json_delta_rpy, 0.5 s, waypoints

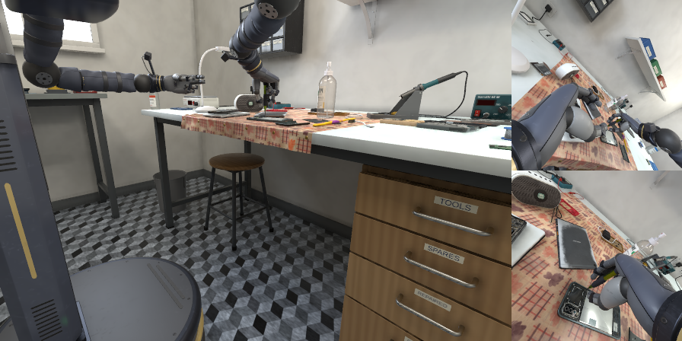R 599 -20 816, 15 4 -99, 98 8 16, 23, tips 15 27 124, 24 65 126, 6 66 125, -10 40 66, -21 39 60. L 470 230 905, 29 -96 0, -96 -29 0, 35, tips 15 -22 124, 24 -72 125, 6 -72 125, -10 -40 66, -22 -39 59. Base. Camera -69 -724 856, 63 72 -29, 75 -66 0

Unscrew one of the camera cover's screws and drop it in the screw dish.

{"right": {"position": {"x": 1.0, "y": 1.8, "z": -9.1}, "rotation": {"roll": -0.4, "pitch": 0.5, "yaw": -45.1}, "grip": 0.25, "thumb": {"thumb_x": -0.7, "thumb_y": -0.9, "thumb_z": 0.8}, "index": {"index_x": 0.0, "index_y": -0.1, "index_z": 0.0}, "middle": {"middle_x": 0.7, "middle_y": 0.6, "middle_z": 0.4}, "ring": {"ring_x": -0.1, "ring_y": -0.1, "ring_z": -0.1}, "little": {"little_x": 0.3, "little_y": -0.1, "little_z": 0.0}}, "left": {"position": {"x": 1.3, "y": 0.1, "z": -0.8}, "rotation": {"roll": 0.0, "pitch": 0.1, "yaw": 0.0}, "thumb": {"thumb_x": 0.1, "thumb_y": 0.0, "thumb_z": 0.3}, "index": {"index_x": 0.0, "index_y": 0.5, "index_z": 0.0}, "middle": {"middle_x": 0.0, "middle_y": -0.1, "middle_z": 0.0}, "ring": {"ring_x": 0.0, "ring_y": 0.1, "ring_z": 0.0}, "little": {"little_x": 0.2, "little_y": -0.5, "little_z": -0.5}}, "base": {"forward": 0.1, "left": 0.0, "turn_left": 0.0}}
